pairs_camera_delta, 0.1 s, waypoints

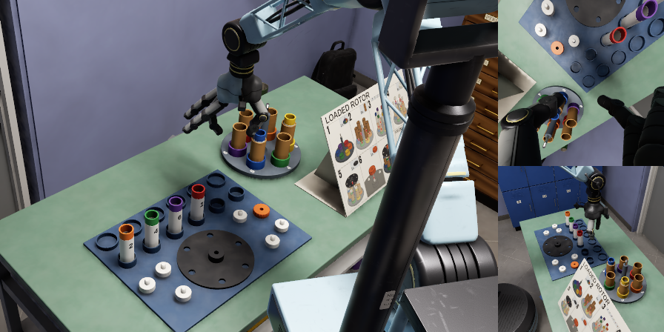R -37 -99 1589, -10 75 65, -99 -6 -9, 60, tips 0 -43 176, 30 124 158, 0 41 178, -30 124 158. Camera 2007, 10 -78 -62

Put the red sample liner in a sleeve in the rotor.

position x=-52 y=+42 z=-73 rotation rx=-1.9 ry=-0.9 rz=-1.1 grip=+1 thumb thumb_x=+0 thumb_y=-1 thumb_z=+0 index index_x=+0 index_y=+1 index_z=+0 middle middle_x=+0 middle_y=+0 middle_z=+0 ring ring_x=+0 ring_y=+0 ring_z=-1
